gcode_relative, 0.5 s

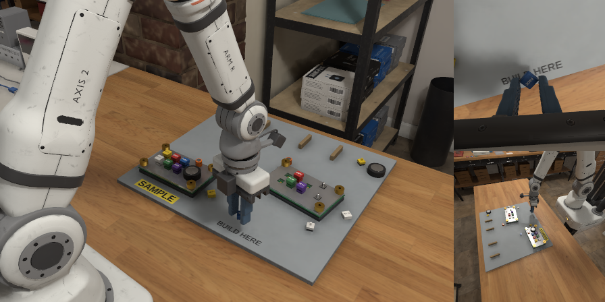R 423 -62 914, 0 0 -100, -18 -98 0, 24. Base. Camera -94 -450 1508, 64 52 -57, 63 -78 0

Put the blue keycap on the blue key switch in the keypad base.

G91 G1 X67.6 Y79.9 Z17.0 A0.1 B-0.3 C17.4 S13.2
